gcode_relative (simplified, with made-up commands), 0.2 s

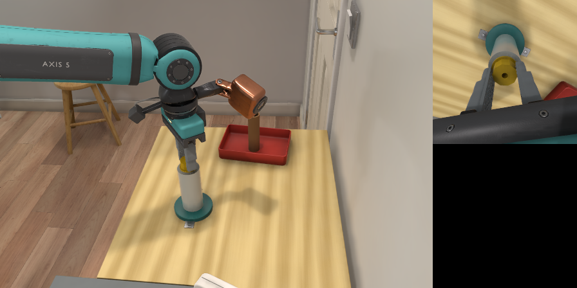R 812 93 143, 0 0 -100, -27 96 0, 30. Camera 768 -575 669, 13 79 -59, 98 -20 -6

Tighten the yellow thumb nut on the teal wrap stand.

G91 G1 X0.0 Y-0.1 Z0.0 A0.5 B0.0 C-22.9 S20.4
